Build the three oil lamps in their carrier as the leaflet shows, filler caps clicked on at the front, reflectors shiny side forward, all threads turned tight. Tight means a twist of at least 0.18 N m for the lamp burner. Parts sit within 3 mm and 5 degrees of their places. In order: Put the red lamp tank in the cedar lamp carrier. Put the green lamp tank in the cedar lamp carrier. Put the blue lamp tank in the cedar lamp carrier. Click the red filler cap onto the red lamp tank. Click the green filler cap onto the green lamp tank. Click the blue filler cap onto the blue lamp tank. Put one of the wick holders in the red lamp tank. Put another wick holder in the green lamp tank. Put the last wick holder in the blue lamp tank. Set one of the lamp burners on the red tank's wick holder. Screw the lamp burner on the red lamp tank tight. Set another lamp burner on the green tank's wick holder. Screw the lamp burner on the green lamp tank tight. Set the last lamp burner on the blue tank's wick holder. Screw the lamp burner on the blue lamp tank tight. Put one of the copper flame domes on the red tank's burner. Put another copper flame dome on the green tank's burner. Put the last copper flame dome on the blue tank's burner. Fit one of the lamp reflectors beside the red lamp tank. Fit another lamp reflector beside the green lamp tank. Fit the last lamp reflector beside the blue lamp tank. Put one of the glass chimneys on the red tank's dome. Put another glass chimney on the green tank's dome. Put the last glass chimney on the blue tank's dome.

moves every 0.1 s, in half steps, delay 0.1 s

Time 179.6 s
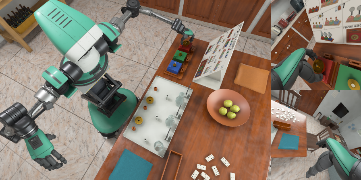C562 R404663274500600500552500415096t515488623i521606624m504606625r487607622l472604602e337680299 L576747482500600499414500449059t515490624i524417625m506417625r490459565l478461558e480687511

L501500502503396501500
L499502503503396501500
L498504501501396502500l501500501
L497504499501396502500e571500425
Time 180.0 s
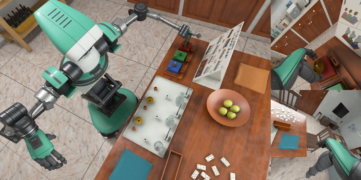C562 R404663274500600500552500415096t515488623i521606624m504606625r487607622l472604602e337680299 L576747483502600499462500408059t515490624i524417625m506417625r490459566l478461559e490688503

L497502499502398503500
L499498498501406502500
L496506498501428502500
L497506499501454502500
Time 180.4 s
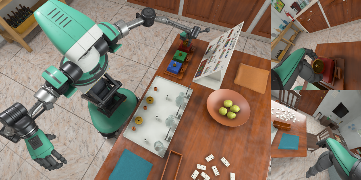C562 R404663274500600500552500415096t515488623i521606624m504606625r487607622l472604602e336679299 L576749482501600500533500406059t515490624i524417625m506417625r490459566l479461560e504689485

L498504501501478502500
hold
hold
hold
Lt500495500i500505500m500504500
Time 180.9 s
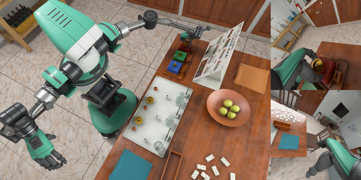C562 R404663274500600500552500415096t515488623i521606624m504606625r487607622l472604602e336679299 L575749482500600500542500409059t515490624i524417625m506417625r490459566l479461560e505689482

Lm500505500
L500498500498502501500t500495500i500505500m500505500
Lt500496500i500505500m500505500
L500500500500502500500t501500500i500501500m500501500
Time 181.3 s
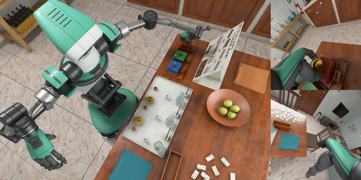C562 R404663274500600500552500415096t515488623i521606624m504606625r487607622l472604602e337679299 L575749482500600500541500409050t515486624i524421625m506421625r490459566l479461560e505689482

L500500500500508500500t501493499i500503500m500503499r500500499l500500499
L499500498500526500500t501485498i499506499m500506498r500500497l500500497
L500500500500550500500t501480497i499509499m500508498
L501500502500578500500t500482497r500500497l501500497
